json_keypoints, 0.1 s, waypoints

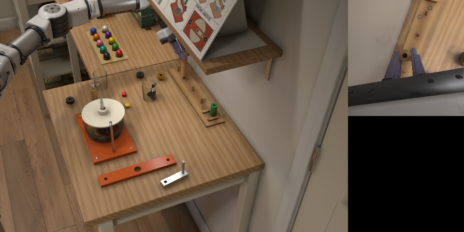R 926 173 118, 30 -49 -82, -86 -51 -1, 20. Base. Camera 344 -1037 1028, 30 68 -67, 92 -40 2
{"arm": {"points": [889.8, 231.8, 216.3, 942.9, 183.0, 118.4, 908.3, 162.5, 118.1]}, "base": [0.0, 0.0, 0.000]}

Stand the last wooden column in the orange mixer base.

{"arm": {"points": [871.2, 239.8, 236.2, 915.9, 185.8, 138.3, 898.7, 175.6, 138.1]}, "base": [-0.2, 0.0, 0.000]}
